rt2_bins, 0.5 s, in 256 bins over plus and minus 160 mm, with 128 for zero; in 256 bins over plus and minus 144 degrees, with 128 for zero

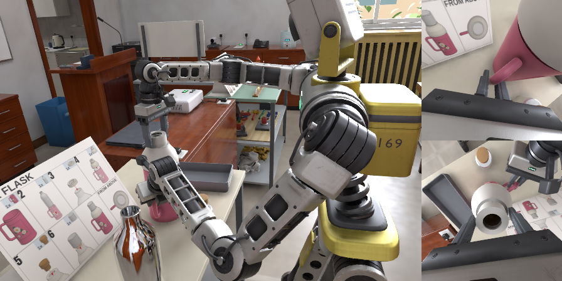R 536 -89 1059, 0 1 -100, 25 97 1, 72. L 531 6 891, 44 -42 -79, -69 -72 0, 14. Base. Camera 126 748 1441, 25 -88 -40, -97 -25 -6

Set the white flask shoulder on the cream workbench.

0 128 128 128 128 128 75 87 128 128 128 128 128 128 254 128 128 128
